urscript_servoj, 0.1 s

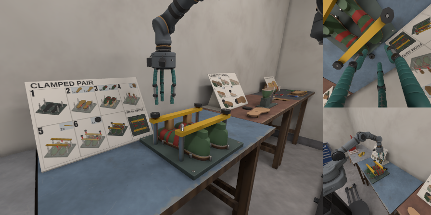R joints -47 43 60 60 -20 71 -16, 652 148 172, 0 -1 -100, -2 100 -1, 62. Torso joints 838. Base. Camera 147 557 311, 76 -60 -26, -62 -79 0
servoj([-0.8168, 0.7435, 1.0395, 1.0427, -0.3532, 1.2461, -0.2869])
rq_move(132)
set_torso([0.838])
set_base([0.000, 0.000, 0.0000])

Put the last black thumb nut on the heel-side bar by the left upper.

servoj([-0.7378, 0.6793, 1.0523, 1.0445, -0.3445, 1.2244, -0.7561])
